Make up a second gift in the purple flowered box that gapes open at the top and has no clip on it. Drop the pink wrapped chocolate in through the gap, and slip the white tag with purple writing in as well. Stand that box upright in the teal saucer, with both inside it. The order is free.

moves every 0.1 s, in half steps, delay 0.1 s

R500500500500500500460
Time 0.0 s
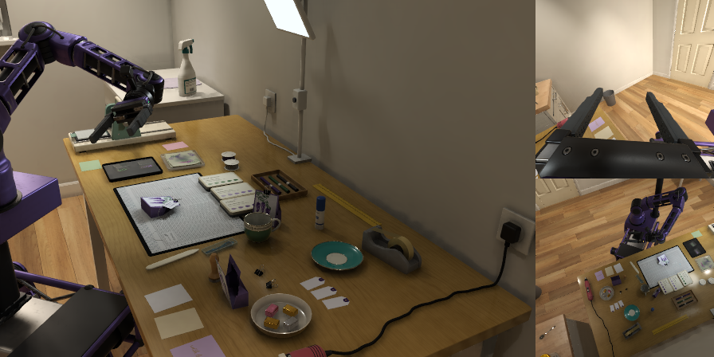C524 R417589502486516402405526518080e347557597

R512510499504496502460
R532528498507492507460
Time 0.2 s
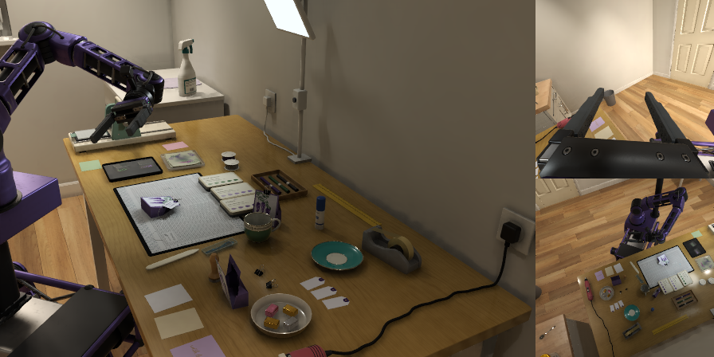C524 R418590502487517402405525517061e348556597

R555548494511488511460
R573564492516482516470
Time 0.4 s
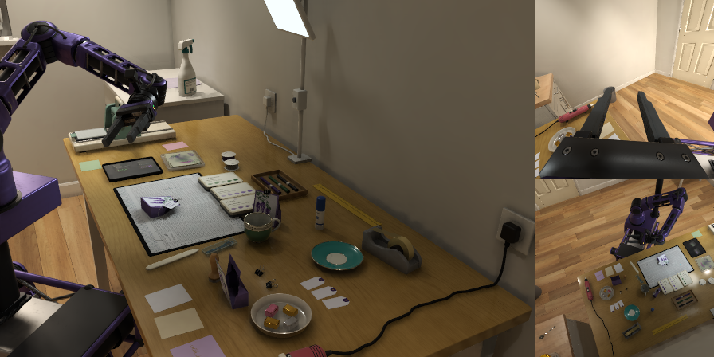C524 R422593501489519402403522515040e349556596

R584572492520478518500
R588574492520478518500
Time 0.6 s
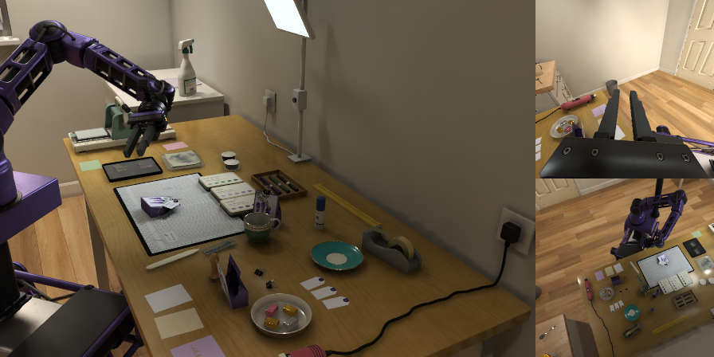C524 R430600500495525403401514509017e355556595

R587574494520478518500
R585574494520478518500
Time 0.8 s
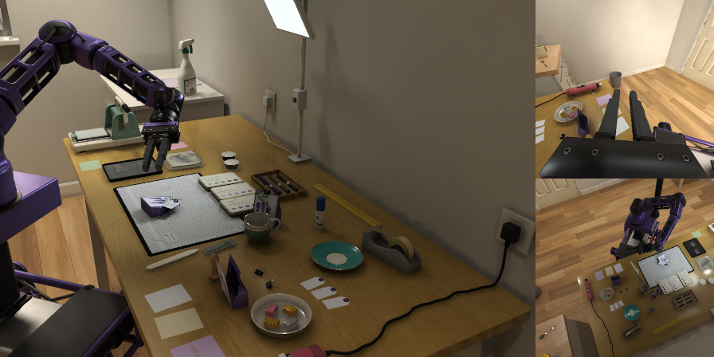C524 R440609500500531405400507502017e363555592

R585574494520478518500
R587576494520476518500
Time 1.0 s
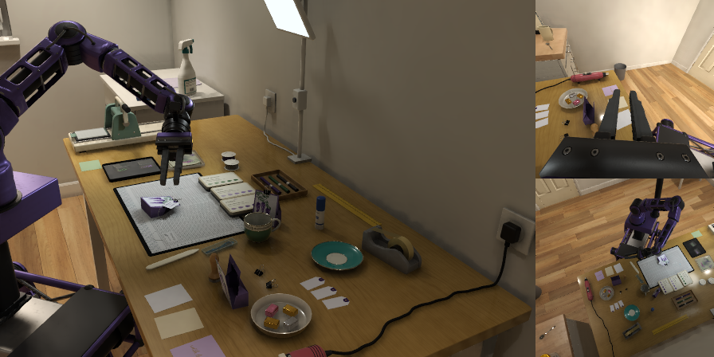C524 R449617499505538408400500495017e370555589

R585576494522476519500
R585574494522478519500
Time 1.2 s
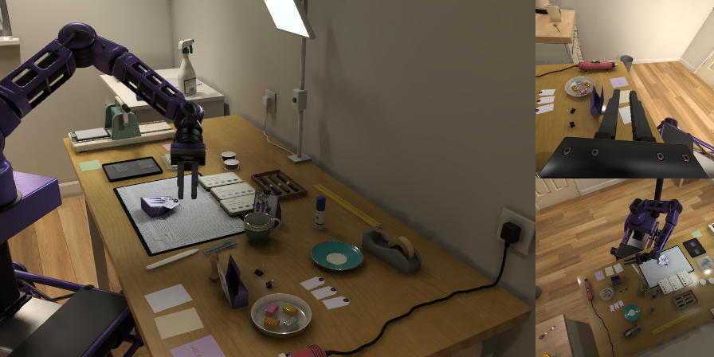C524 R458625498509545411401493486017e378556585

R583572494520478518500
R579570495518478518500
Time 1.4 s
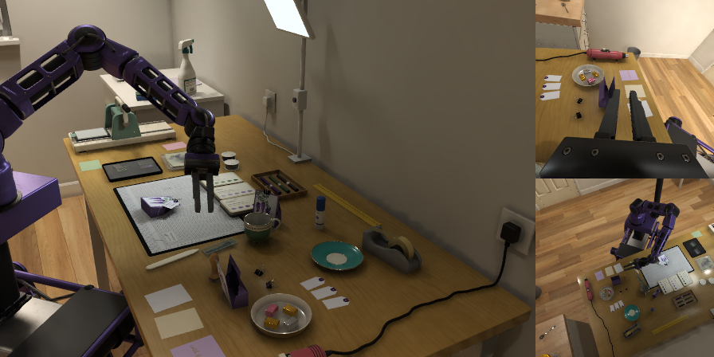C524 R470635497513555417404486476017e389557576

R565558497516482514500
R547542497513488510500
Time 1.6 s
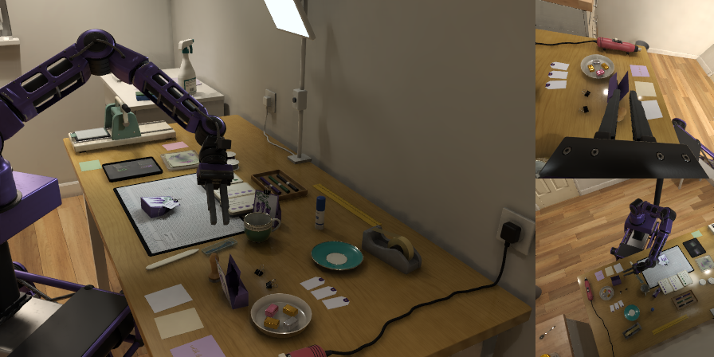C524 R477642497515560422407482468017e395559571

R526522499507492505500
R512508499
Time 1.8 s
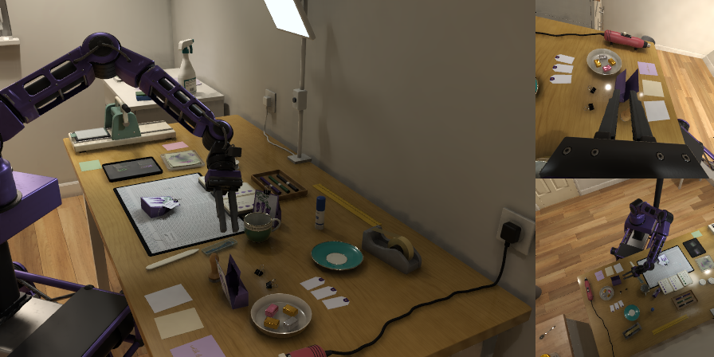C524 R480644497515563424408481466017e397559569

hold
R500500500
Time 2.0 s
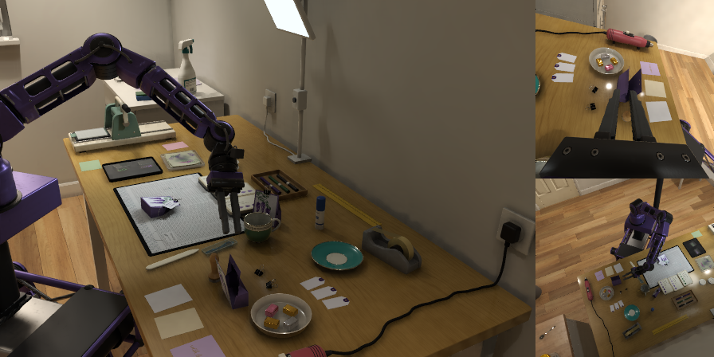C524 R481645497516563424408481465017e398560568

hold
R500504486
R503512460
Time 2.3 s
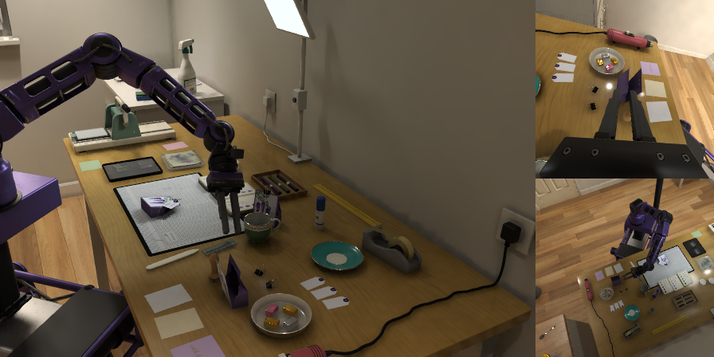C524 R481645497516563424408481465017e398560568

R503520444
R505526440
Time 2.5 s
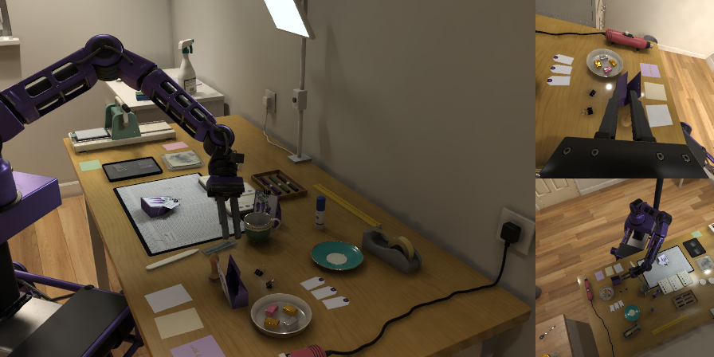C524 R481647490516563424408481465017e401561565

R506530448
R507530457
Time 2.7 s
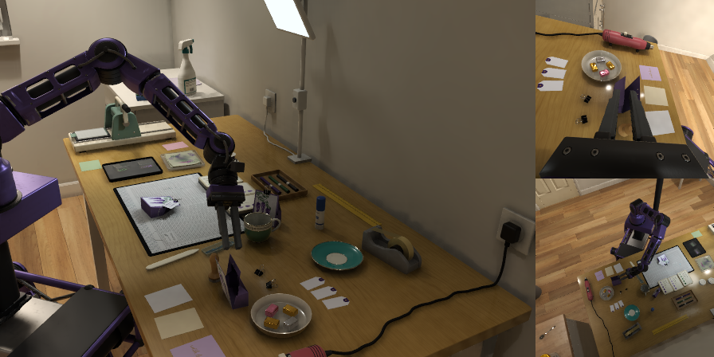C524 R482650484516563424408481465017e404563563

R508526469500500500500
R505522474
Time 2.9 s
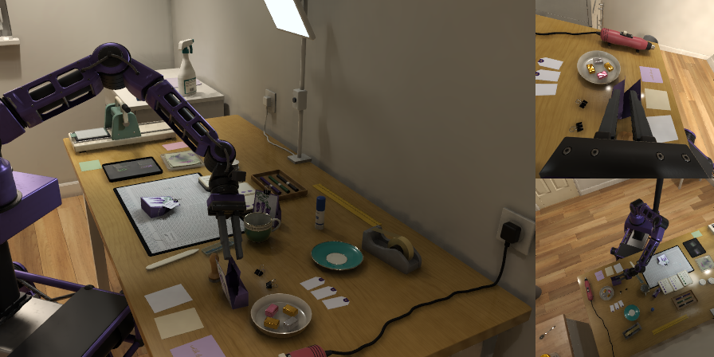C524 R482653481516563424408481465017e405564562

R504514484
hold
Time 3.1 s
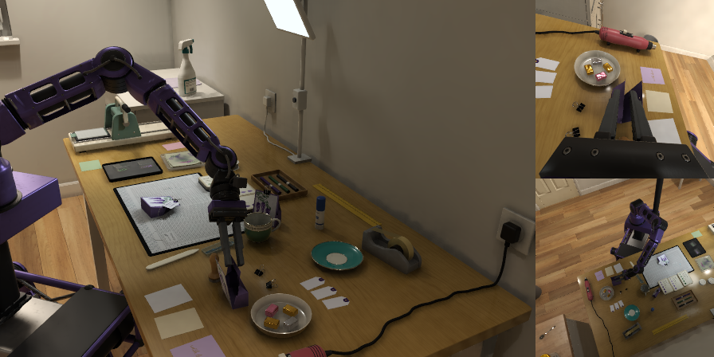C524 R483655478516563424408481465017e407566560

hold
R500500502500500500497
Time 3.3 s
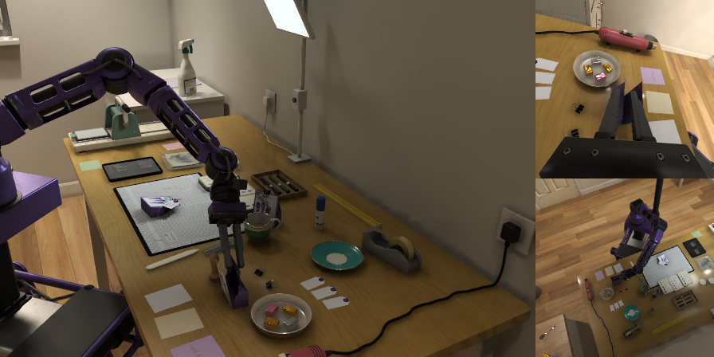C524 R483655478516563424408481465017e407567560

R500500500500500500496
R500500500500500500497
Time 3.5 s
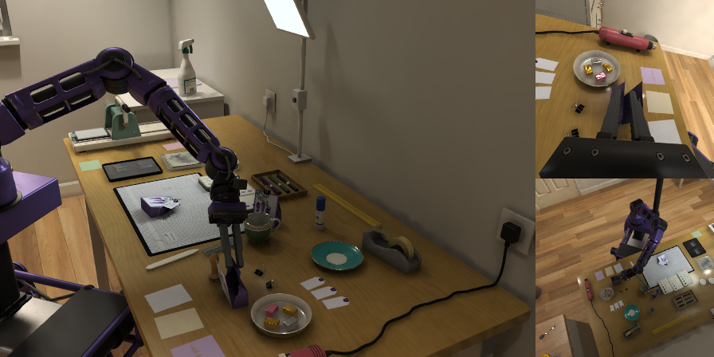C524 R483655478516563424408481465013e407567560

hold
R500500500500500500497
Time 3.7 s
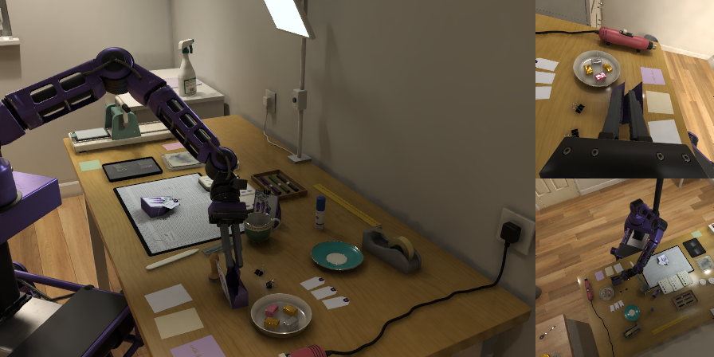C524 R483655478516563424408481465011e407567560

hold
R500500500500500500497
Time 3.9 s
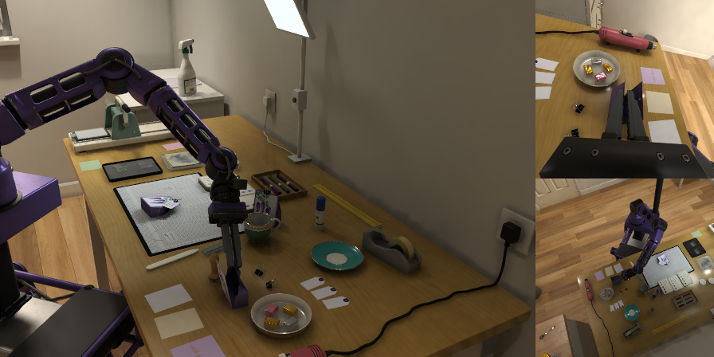C524 R483655478516563424408481465006e407567560

hold
hold
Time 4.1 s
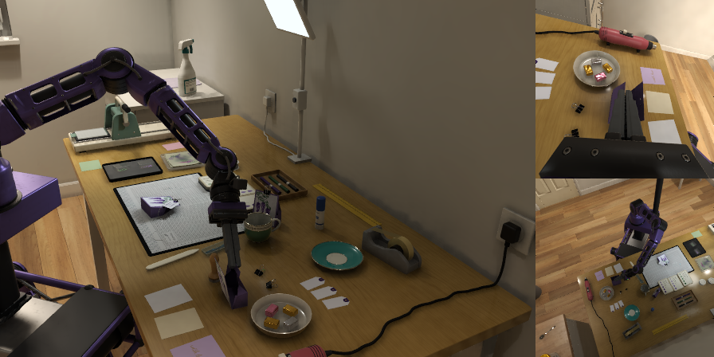C524 R483655478516563424408481465001e407567560

hold
R502474500
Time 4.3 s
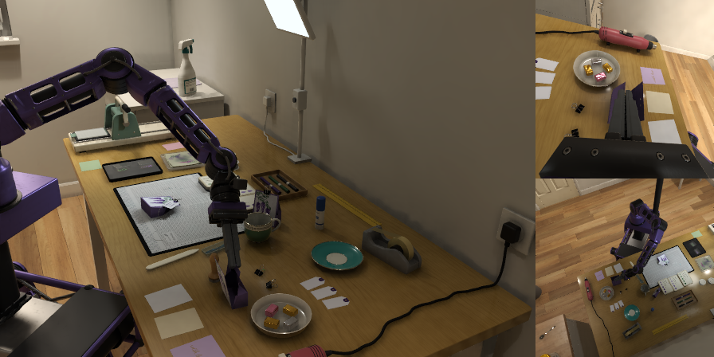C524 R483655478516563424408481465001e407567560

R504450502500496500500
R517442512500486498500
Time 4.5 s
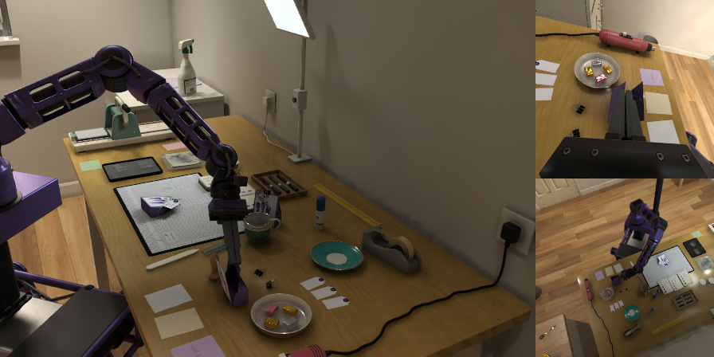C524 R483651478516563424408481464001e407566560

R534450522500474498500
R543468527498466498500
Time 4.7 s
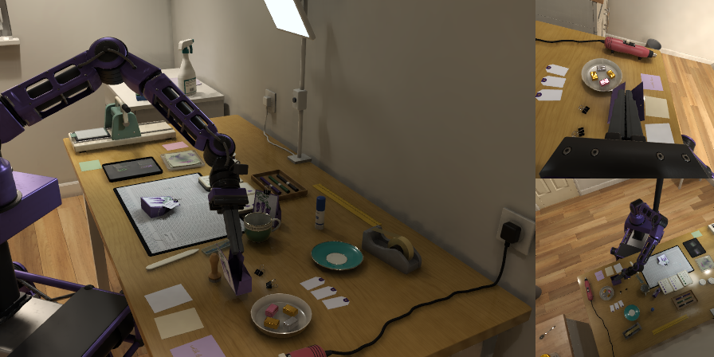C524 R487644480524563426412482455001e403559560

R547484530498464498500
R547492532500464498500
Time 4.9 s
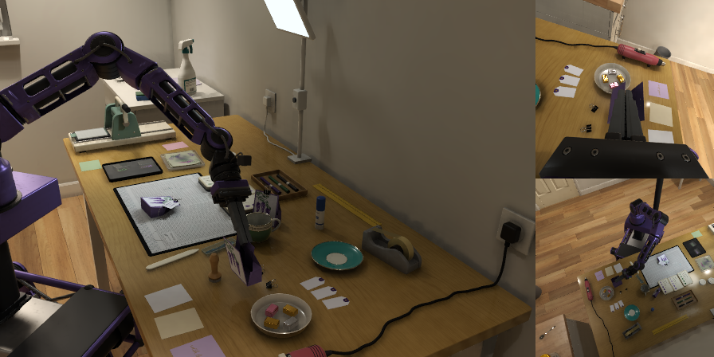C524 R492642484535562430419482444001e402557561

R549492532500464498500
R550494534498462498500
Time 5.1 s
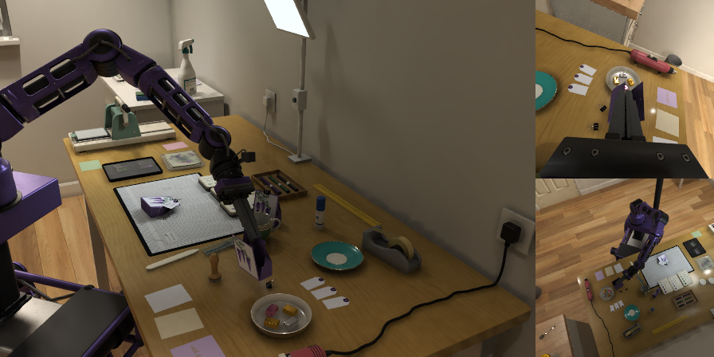C524 R497642487544562435427483434001e401556560

R551494532498462498500
R551494532500464498500
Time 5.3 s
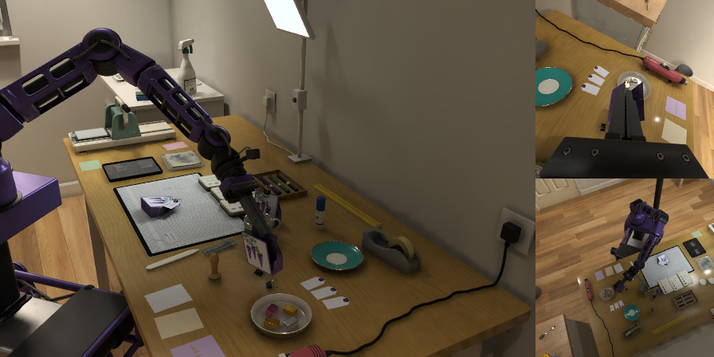C524 R503641491553561442438482424001e401555560

R552494534500464498500
R554494537500462500500
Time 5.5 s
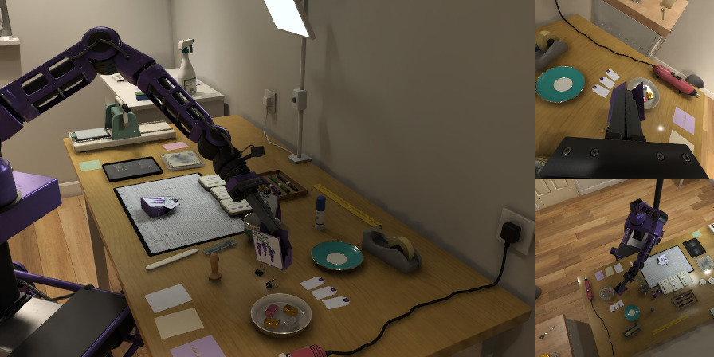C524 R509640495561561450448483416001e402554558

R556494535498462500500
R558496535498464500500
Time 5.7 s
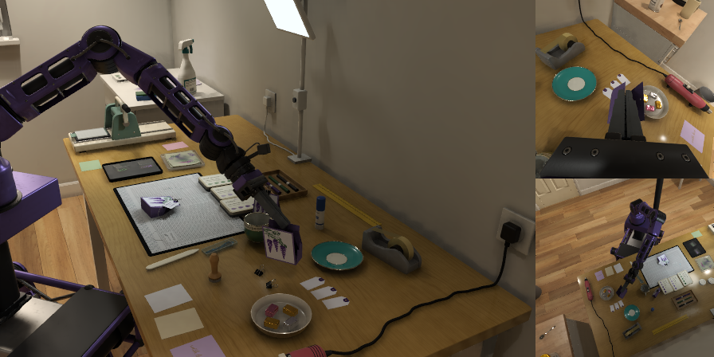C524 R515640498567561458461482410001e404553554

R556498539500464500500
R545498529500470500500
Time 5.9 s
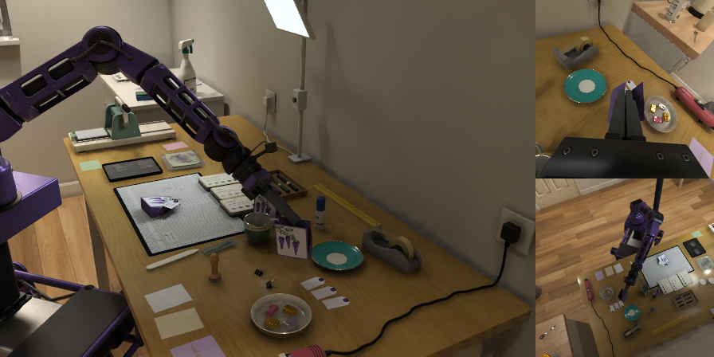C524 R521640503572561468473482405001e406553548

R536498522500478500500
R532498520500482500500
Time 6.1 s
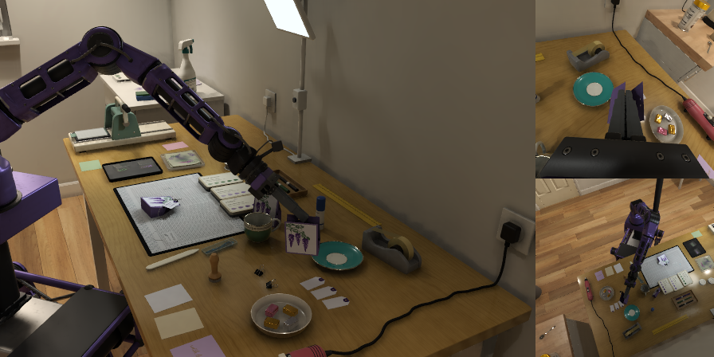C524 R524640505574561472480481404001e407552546

R532498518500480500500
R545502527500474502500
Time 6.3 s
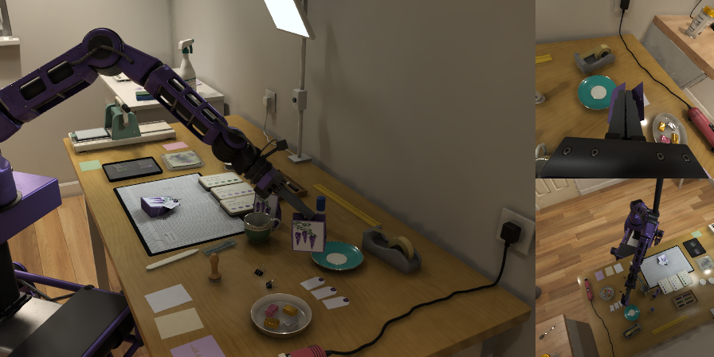C524 R529639507577560479488481403001e409553542

R560504537502468504500e527546491
R568508540500464504500e534566498
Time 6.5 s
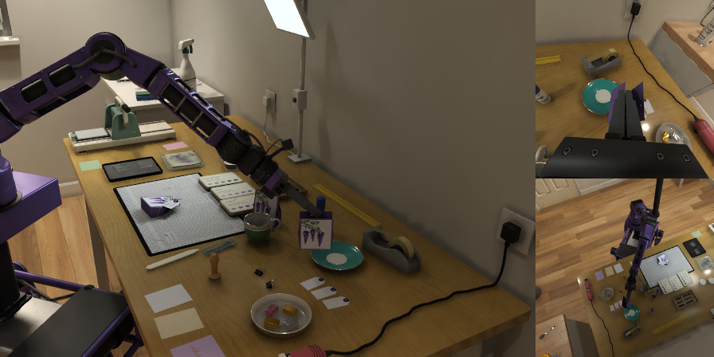C524 R533639510578561485496481402001e410554541

R562516537498466504500e532576500
R541524527500476502500e526568499
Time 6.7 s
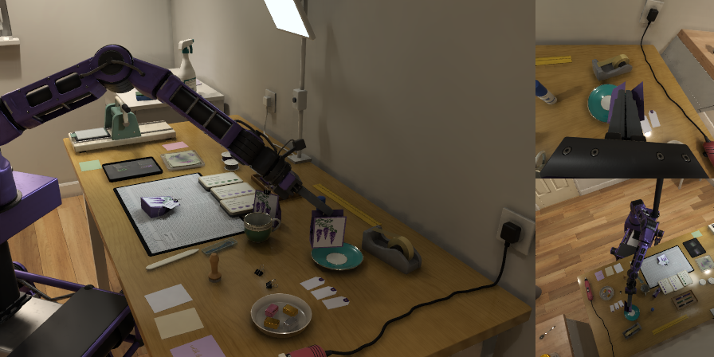C524 R542641515578563497512481403001e415566540

R519534512e516550504
R507522505500496500500e507528505
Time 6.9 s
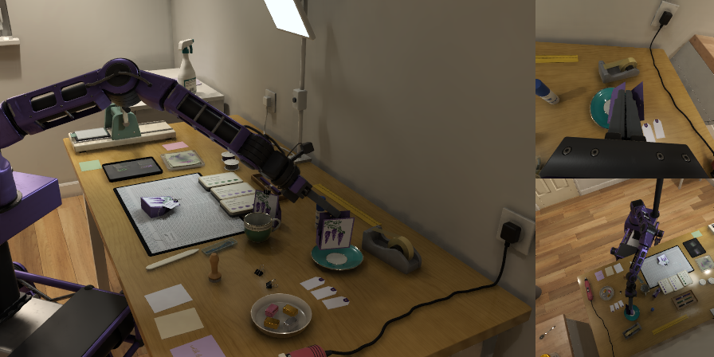C524 R544645516577563501516481403001e417572541

Re502508500
hold
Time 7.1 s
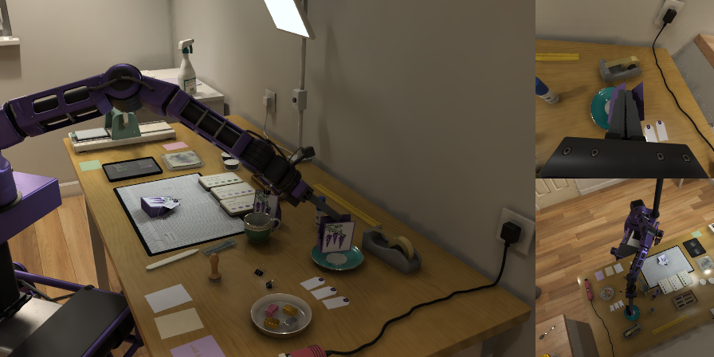C524 R544646517577563502517481403001e417573541

R500500500
hold
R507512505500500498500e504518504
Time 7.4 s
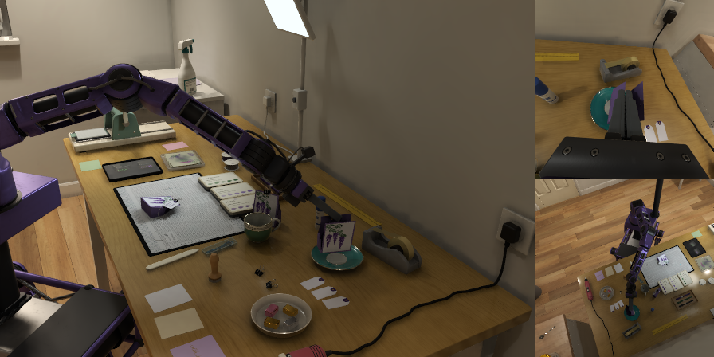C524 R544646517577563502517481403001e417573541

R513524508500498496500e507536509
R511528507e507536507
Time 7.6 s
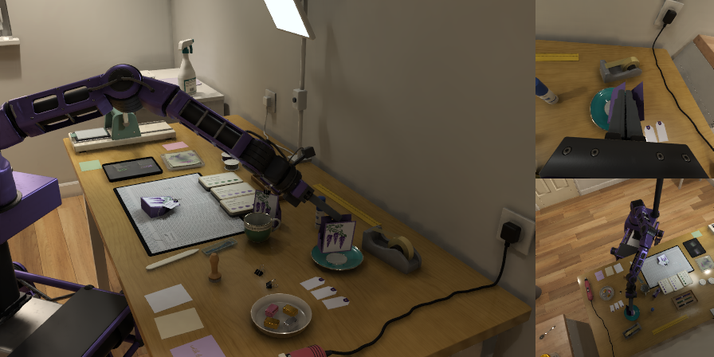C524 R545646517578563502517481403001e418574541

R505522505e503526506
R504518502e503524506
